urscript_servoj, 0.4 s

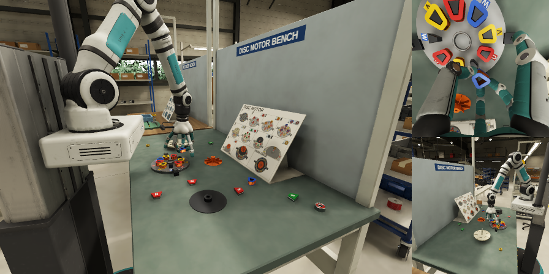R joints -47 28 126 6 27 -3, 325 305 63, -6 1 -100, 72 69 -3, 31, tips 0 -23 146, 90 -29 145, 14 19 146, -13 19 146, -89 -29 145. Torso joints 762. Base. Camera 280 -595 389, 18 94 -28, 98 -19 -1
servoj([-0.8215, 0.4890, 2.2065, 0.1133, 0.4766, -0.0467])
rq_move(205)
set_thumb([0.000, -0.023, 0.146])
set_index([0.090, -0.029, 0.145])
set_middle([0.014, 0.019, 0.146])
set_ring([-0.013, 0.019, 0.146])
set_little([-0.089, -0.029, 0.145])
set_torso([0.762])
set_base([0.000, 0.000, 0.0000])

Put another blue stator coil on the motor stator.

servoj([-0.8210, 0.4776, 2.2816, 0.1400, 0.4095, 0.1317])
rq_move(229)
set_thumb([0.000, -0.012, 0.140])
set_index([0.090, -0.029, 0.144])
set_middle([0.008, 0.011, 0.141])
set_ring([-0.007, 0.011, 0.141])
set_little([-0.089, -0.028, 0.145])
set_base([0.000, 0.000, -0.0001])
